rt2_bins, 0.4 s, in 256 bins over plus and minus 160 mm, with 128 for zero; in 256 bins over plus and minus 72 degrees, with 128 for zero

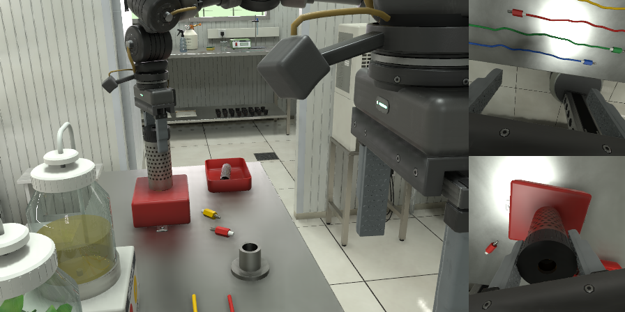R 671 -255 1044, 0 0 -100, 45 -89 0, 55. L 435 414 1160, 0 0 -100, 0 -100 0, 110. Base. Camera 559 657 1323, -6 -94 -33, -100 7 -2

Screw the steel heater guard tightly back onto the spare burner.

0 128 128 128 128 128 45 147 128 128 128 128 128 128 0 128 128 128
